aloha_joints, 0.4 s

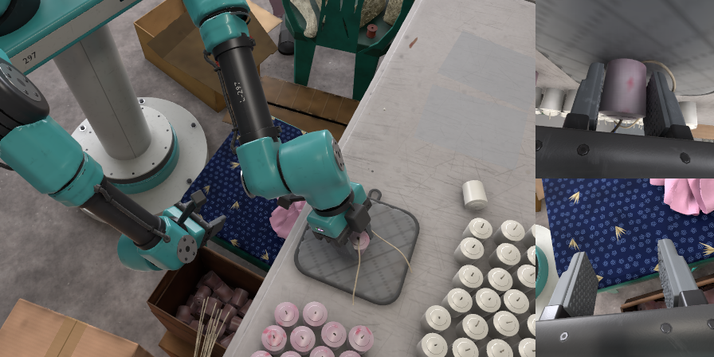R joints 10 79 74 46 49 38, 619 -105 583, -7 82 -57, 100 8 0, 57. L joints -17 86 38 -48 40 51, 922 -10 778, 51 5 -86, -11 99 -1, 38. Camera 1048 -329 1556, -36 34 -87, 72 70 -2
[-0.290, 1.506, 0.668, -0.840, 0.692, 0.897, 0.40, 0.170, 1.374, 1.287, 0.811, 0.861, 0.668, 0.61]

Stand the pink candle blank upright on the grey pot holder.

[-0.290, 1.506, 0.668, -0.840, 0.692, 0.897, 0.61, 0.170, 1.373, 1.288, 0.811, 0.861, 0.668, 0.61]
